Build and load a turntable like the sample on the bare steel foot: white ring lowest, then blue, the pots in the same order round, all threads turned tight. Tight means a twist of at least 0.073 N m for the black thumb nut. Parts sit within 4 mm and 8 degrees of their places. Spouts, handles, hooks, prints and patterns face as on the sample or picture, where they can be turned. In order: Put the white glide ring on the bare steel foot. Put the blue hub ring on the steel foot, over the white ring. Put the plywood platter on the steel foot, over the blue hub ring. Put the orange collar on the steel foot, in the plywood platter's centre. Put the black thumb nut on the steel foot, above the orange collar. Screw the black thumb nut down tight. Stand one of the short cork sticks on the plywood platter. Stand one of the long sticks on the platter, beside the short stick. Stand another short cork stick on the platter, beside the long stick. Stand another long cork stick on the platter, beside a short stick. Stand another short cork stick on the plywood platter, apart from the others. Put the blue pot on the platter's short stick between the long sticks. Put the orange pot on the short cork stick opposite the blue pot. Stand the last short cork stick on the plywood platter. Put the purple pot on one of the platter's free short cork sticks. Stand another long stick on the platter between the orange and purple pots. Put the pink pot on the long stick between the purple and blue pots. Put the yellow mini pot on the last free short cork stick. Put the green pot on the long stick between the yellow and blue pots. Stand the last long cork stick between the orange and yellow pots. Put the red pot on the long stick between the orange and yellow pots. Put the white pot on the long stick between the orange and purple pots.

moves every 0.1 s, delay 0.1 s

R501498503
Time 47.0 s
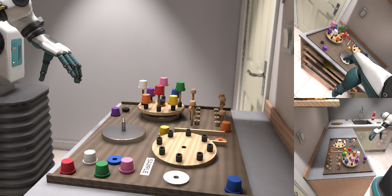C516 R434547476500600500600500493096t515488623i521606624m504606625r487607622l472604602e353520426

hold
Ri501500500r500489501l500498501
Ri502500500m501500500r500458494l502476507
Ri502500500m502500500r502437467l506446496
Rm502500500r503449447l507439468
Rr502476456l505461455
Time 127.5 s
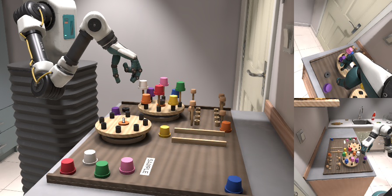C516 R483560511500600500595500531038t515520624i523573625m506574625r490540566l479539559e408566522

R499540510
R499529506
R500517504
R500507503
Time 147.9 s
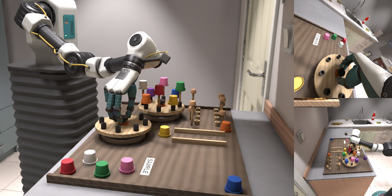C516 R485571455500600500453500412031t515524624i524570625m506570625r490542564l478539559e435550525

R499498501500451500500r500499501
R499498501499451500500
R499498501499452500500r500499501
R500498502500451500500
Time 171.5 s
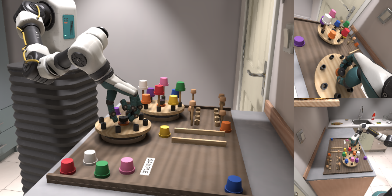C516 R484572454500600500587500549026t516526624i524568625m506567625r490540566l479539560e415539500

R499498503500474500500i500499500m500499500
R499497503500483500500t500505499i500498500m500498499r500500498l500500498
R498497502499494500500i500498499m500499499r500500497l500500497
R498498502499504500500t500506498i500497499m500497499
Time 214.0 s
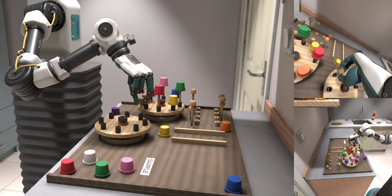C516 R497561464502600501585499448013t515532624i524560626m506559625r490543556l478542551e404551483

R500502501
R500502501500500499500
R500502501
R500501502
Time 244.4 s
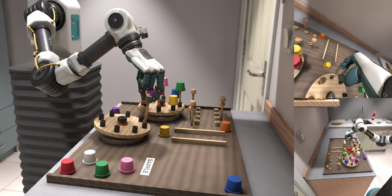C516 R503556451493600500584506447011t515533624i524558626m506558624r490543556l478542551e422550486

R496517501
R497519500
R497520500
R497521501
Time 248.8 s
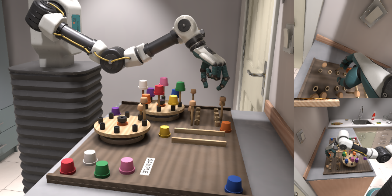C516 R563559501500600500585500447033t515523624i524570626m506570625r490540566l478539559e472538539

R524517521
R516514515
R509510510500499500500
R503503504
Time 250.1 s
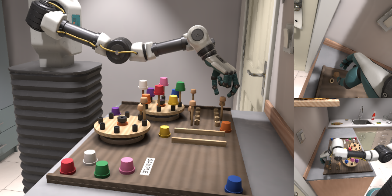C516 R572566508500600500585500447033t515523624i524570626m506570625r490540566l478539559e475532542

hold
hold
hold
R499505502
R498512502499501500500
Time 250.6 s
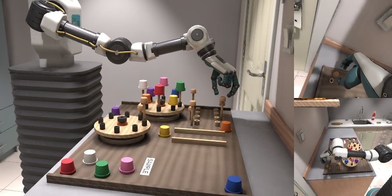C516 R572566507500600500585500447033t515523624i524570626m506570625r490540566l478539559e475532542

R498514501
R499512501
R499510501
R498507502t500505500i500494500m500495500
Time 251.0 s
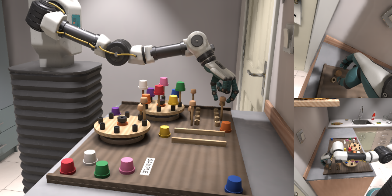C516 R571573508500600499585500447033t515523624i524570626m506570625r490540566l478539559e474534542

R498503501
R499501501t500505500i500494500m500495500
R499500501t500504500i500494500m500495500
Rt500504500i500494500m500495500
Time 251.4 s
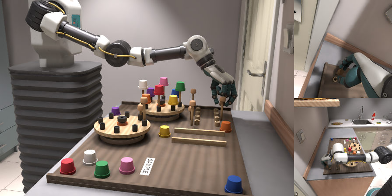C516 R571575508500600499585500447022t515528624i524564626m506565625r490540566l478539559e474535542

Rt500504500i500493499m500495500
Rt500504500m500495500
Rt500499500i500499499m500495500
Rm500495500
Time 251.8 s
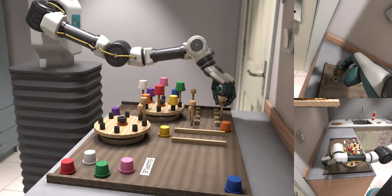C516 R571575507500600499585500447014t514530625i524559626m506559625r490540566l478539559e473535542

Rt501505499i499498500m500500499
Rt501512497i499495499m500499498r500500499l501500499
Rt501511498i499496499m500500499r500500497l501500497
Ri499495498m500497499
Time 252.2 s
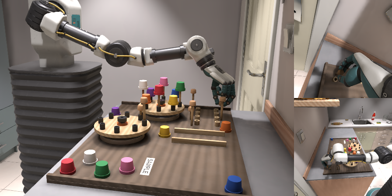C516 R571575508500600499585500447013t514531624i524559626m506559625r490540565l479539559e473535542

R499497501i499494498r500500497
R498492500m500496498r500500497l500500498
R496485499500501500500t501509497l500500498
R491475495r500500497l501501498
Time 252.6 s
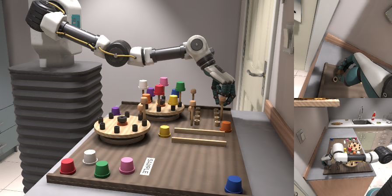C516 R571573507500600499584500447013t514531625i524559626m506558625r490540561l479539556e473535542

R485467490499502500500t501510497r500500497l501501498
R477464483500503500500l500501498
R470466478500504500500t502511498i498493498m500496499r500501498l500500498
R465471474500504500500t502512497l500501498
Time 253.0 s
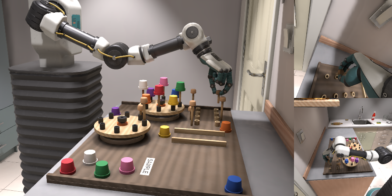C516 R563560501500600499582499443012t514531624i524559626m506558625r490540558l479540553e471539539

R462476472500504500500r499501499
R461480470500505501500m499495498r499501499l500501499
R460482469500505501500i499492497
R460482469500505501500
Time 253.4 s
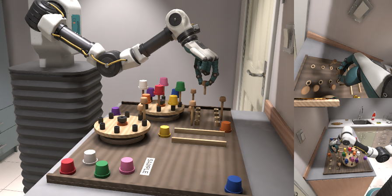C516 R547551488501600499578499438012t514532624i524559626m506558625r490541557l479541551e465546530

R460483470500505501500r500501499
R459485470500505500500
R459486469500504500500
R459487468500505501500
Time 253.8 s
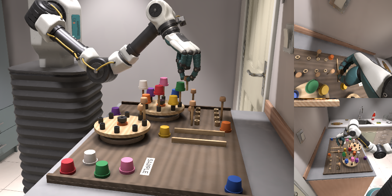C516 R529545474501600499573499432012t514532625i525559625m506558625r490542556l478542551e457550516

R459487468500505501500
R459487469500505500500
R459488470500505500500
R460492470500505500500
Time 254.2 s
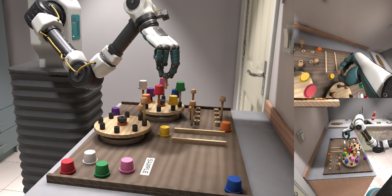C516 R511540460500600499568499427012t514532625i525559625m506558625r490542556l478542551e442549498

R462499471501504500500
R467512476501504500500
R472523479500504500500
R479531485
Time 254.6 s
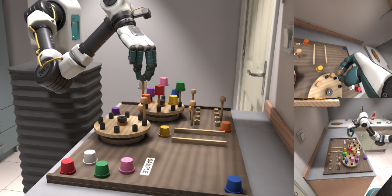C516 R496543448500600500563500423012t514532625i525559625m506558625r490542556l478542551e416545481

R485533490500501500500
R490526494500501500500
R494516497
R498506499
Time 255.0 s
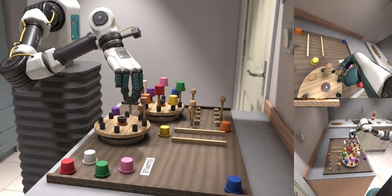C516 R490556443500600500562500421012t514532625i525559625m506558625r490542556l478542551e401541476

hold
hold
hold
hold
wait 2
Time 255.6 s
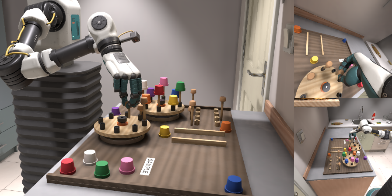C516 R489557443500600500562500421012t514532625i525559625m506558625r490542556l478542551e400540476

hold
hold
R501499502
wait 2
Ri498491497m500496498r500501500
hold
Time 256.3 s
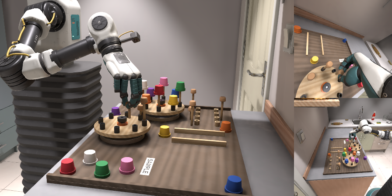C516 R490557443500600500562500421012t514532625i525559625m506558625r490542556l478542551e401541476

hold
R502500499500501500500
R505501498501501500500
R507502497
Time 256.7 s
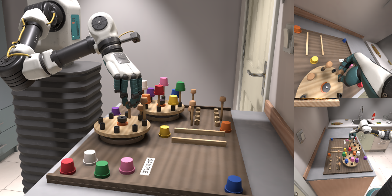C516 R490558442500600500561500421012t514532625i525558625m506558625r490543556l478542551e403543478

R507502497501500501500
R506502498
R505501499
R503501499
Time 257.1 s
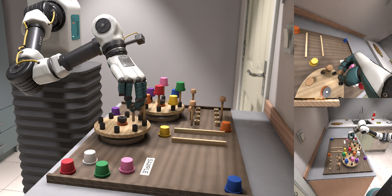C516 R493560441499600502561502421012t514532625i525558625m506558625r490543556l478542551e409547481

R501500500500500500500
R500500501
R500501501
R500502501
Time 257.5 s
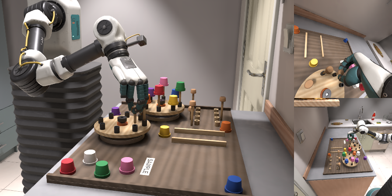C516 R494560440499600502561502421012t514532625i525558625m506558625r490543556l478542551e410547481

R500503501
R499502502
R499502502
hold
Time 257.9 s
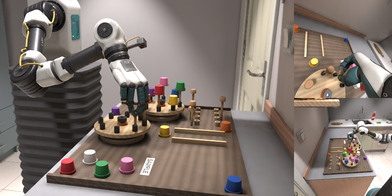C516 R494562440499600502561502421012t514532625i525558625m506558625r490543556l478542551e409548481

R500500501
hold
hold
hold
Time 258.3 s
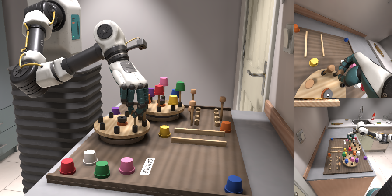C516 R494563440499600502561502421012t514532625i525558625m506558625r490543556l478542551e409548482

hold
hold
R498499501499500499500t502516495i497489496m500495498
R497500501t502517495i497488496m500494498
R499502499501500501500
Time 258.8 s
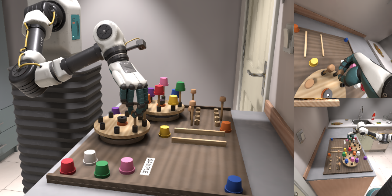C516 R493563440500600501561501421011t514532624i524558626m506558625r490543556l478542551e407548481

R501503498504500503500i497488495
R503504498505500504500
R503506498505500504500
R501507499504500503500
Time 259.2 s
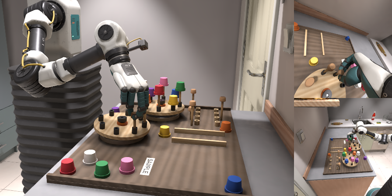C516 R494564439495600507561509421011t513532625i523558625m506558625r490543556l478542551e413548482

R500508501
R499509502
R499509502
hold
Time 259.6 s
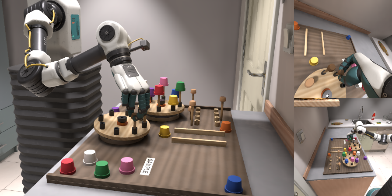C516 R494565439494599508561510421011t513531625i523558625m506557625r490543556l478542551e414548483

hold
R499511502t505524491i498486494m500492496
R499514502t505526490
R499515503i498488496m499490495
R499518503
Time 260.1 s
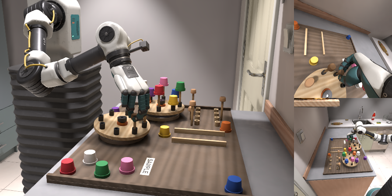C516 R494566439495600508561510421011t513532624i525557625m507557624r490543556l478542551e414549483

R499520503501500501500
R499521503
R499520503
R499519502
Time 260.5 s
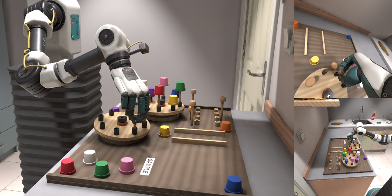C516 R494568439495600508561509421010t513532624i524558625m505557624r490543556l478542551e413549483

R499518502
hold
hold
hold
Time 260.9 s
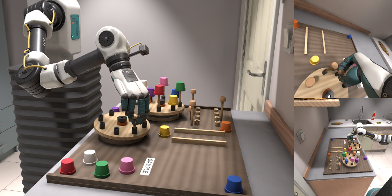C516 R494568439495600508561509421010t513532624i524558625m505557624r490543556l478542551e413550483

hold
R499516502
R499512502
R500508501
R500505501
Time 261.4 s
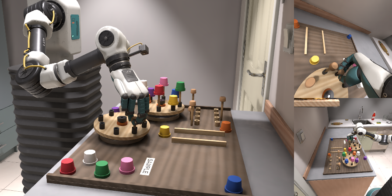C516 R494568439495600508561510421010t513532624i524557625m505557624r490543556l478542551e413549483

R500501501500500501500
R499499502498500499500
R498497504496500497500t503520494i498491497m500492497
R497496505494500496500t501507498i499497499m500497499
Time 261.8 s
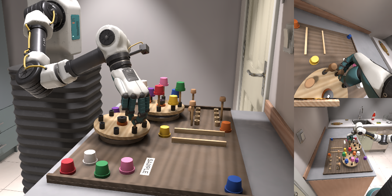C516 R494567439496600507561508421010t513532624i525558625m505557624r490543556l478542551e410549482

R497495505494500497500t500498500i500501500m500501500
R498495504497500498500t500496500i500503500m500502499
R499496503499500499500t500495500i500504499m500504499
R499497502499500499500t501490500i500512499m500511500r500499502l500499501
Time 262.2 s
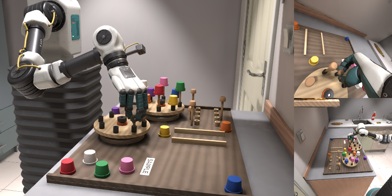C516 R493566440500600501561501421016t513529624i525560626m505559624r490543556l478542551e406549482

Rt501494500i499510500r500498506l500498505
R500498500t501497500i499506500m501507501r500499504l500499504
Rr500499503l500499503
R500497501t501501500r500500502l500500502
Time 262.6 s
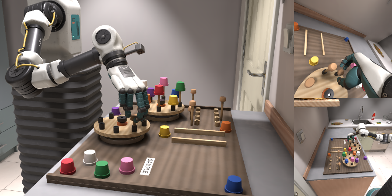C516 R493566440500600500561500421032t514523624i524570625m506570625r490541561l478540555e406549481

R501493502
R502485503r500500502l501500502
R506475506500499500500r500500502
R511466510500497500500r500500502l500500502
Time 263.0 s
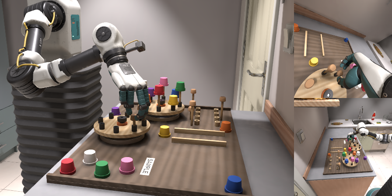C516 R494562441500600500562500421032t515523624i524570625m506570625r490541563l478540557e410548481

R519465515500496500500r500500502l500500502
R526469519500495500500
R533481523500493501500r500499501
R538491526499492500500r500499501
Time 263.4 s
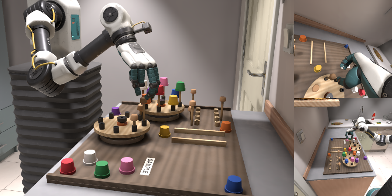C516 R503549447501600500567500426032t515523624i524570625m506570625r490541565l478540559e430549490

R541498529499491500500
R540501529500491500500
R541503530500491500500
R541504530499492500500
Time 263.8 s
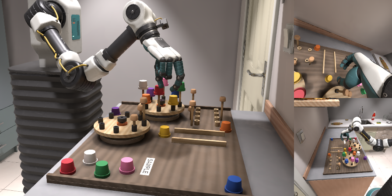C516 R521549459500600501576501435032t515523624i524570625m506570625r490540566l478540559e449549505

R541503530499492499500
R540503529500492499500
R541503529500491499500
R540503529500491500500
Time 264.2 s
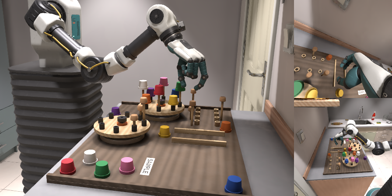C516 R540551471500600500584500445032t515523624i524570625m506570625r490540566l478540560e462544517

R540503529500491500500
R540504529499492499500
R536506527499493499500
R530507522500494499500
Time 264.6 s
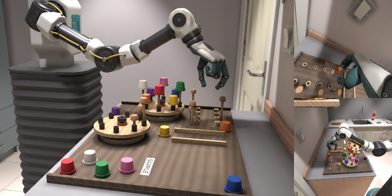C516 R558553483499600500590500457032t515523624i524570625m506570625r490540566l478540560e471534526

R521507516500495499500
R511505509
R503502505500499499500
hold
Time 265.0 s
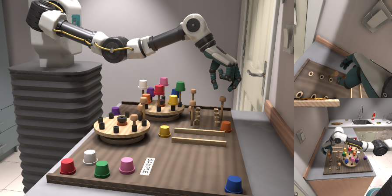C516 R567557489500600500593500462032t515524624i524570625m506570625r490540566l478540560e473530529

hold
R499499501
hold
R499498501
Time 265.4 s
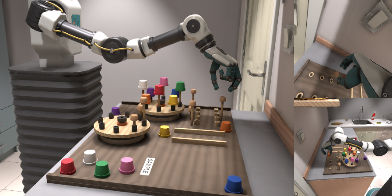C516 R566557489500600500593500462032t515524624i524570625m506570625r490540566l478540560e473530529

hold
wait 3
R498498501
hold
hold
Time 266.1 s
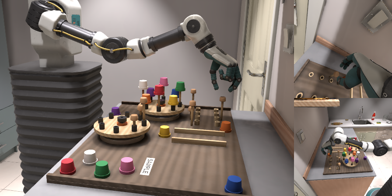C516 R566557489500600500593500462032t515524624i524570625m506570625r490540566l478540560e473530529

hold
R498505501
R498511501
R499514501500500501500
R500512501
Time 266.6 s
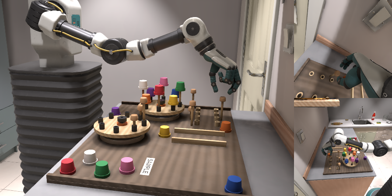C516 R566561489500600500593500462032t515524624i524570625m506570625r490540566l478540560e473532529

R499510502
R499507502t500504500i500496500m500495500
R499503502
R498501502t500504500i500496500m500495500
